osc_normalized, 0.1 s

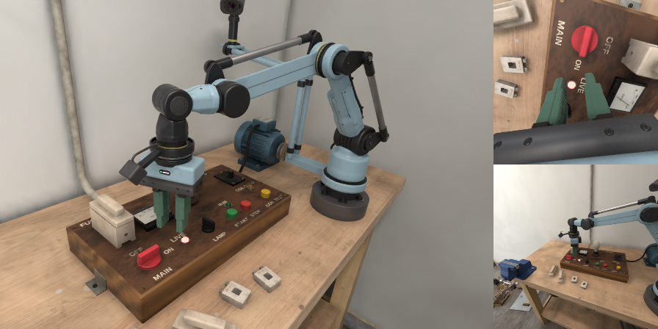R 489 -129 1005, 1 0 -100, 41 -91 0, 27. Camera 784 238 1340, -73 -54 -42, -62 78 9

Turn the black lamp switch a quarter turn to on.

[-0.090, 0.004, 0.001, 0.002, -0.002, 0.245, 0.43]
